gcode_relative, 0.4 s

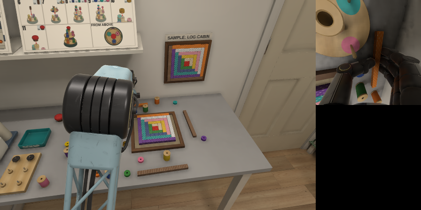R 817 188 8, 34 15 -93, 85 38 37, 11, tips 0 7 164, 30 41 178, 0 42 179, -30 42 178. Camera 92 -165 679, 75 19 -63, 25 -97 1

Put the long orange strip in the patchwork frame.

G91 G1 X0.3 Y-2.5 Z6.6 A0.0 B0.0 C0.3 S7.9
